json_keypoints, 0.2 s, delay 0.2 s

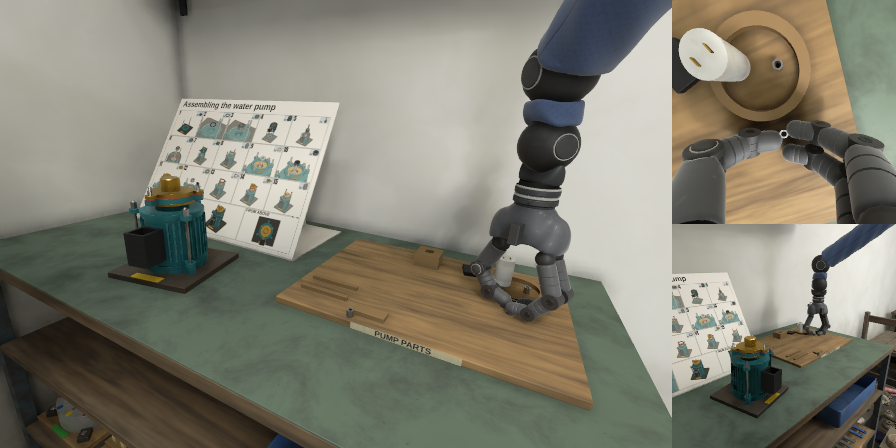R 682 -683 14, -1 0 -100, -64 -77 0, 2, tips 0 -14 158, 15 12 160, -15 9 159. Base. Camera 141 -498 303, 93 20 -30, 22 -97 4
{"arm": {"points": [683.2, -683.1, 134.2, 689.5, -674.7, 14.2, 675.4, -691.7, 14.3], "thumb": [0.0, -13.8, 158.4], "index": [15.2, 12.3, 160.1], "middle": [-15.2, 9.3, 159.4]}, "base": [0.0, 0.0, 0.000]}

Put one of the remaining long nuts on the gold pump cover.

{"arm": {"points": [683.0, -683.1, 146.2, 688.7, -675.4, 26.1, 675.9, -690.8, 26.2], "thumb": [0.0, -12.6, 157.6], "index": [15.2, 9.5, 159.3]}}
